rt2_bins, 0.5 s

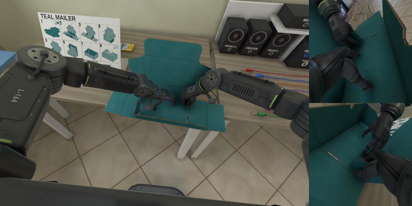R 525 -117 820, 3 -15 -99, 11 98 -14, 0, tips 15 33 104, 18 44 105, 3 42 103, -11 40 101, -18 40 91. L 506 -5 813, 2 -2 -100, -40 92 -3, 81, tips 13 8 103, 18 -89 104, 3 -90 105, -10 -90 102, -24 -88 86. Base. Head 5 55. Camera 117 7 1397, 57 5 -82, 9 -100 0

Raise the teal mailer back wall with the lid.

0 129 128 127 128 128 128 255 128 128 128 128 128 128 128 128 128 128 128 128 128 128 128 118 140 181 86 131 127 0 125 131 128 128 128 128 127 119 127 128 128 128 128 128 128 128 128 128 128 128
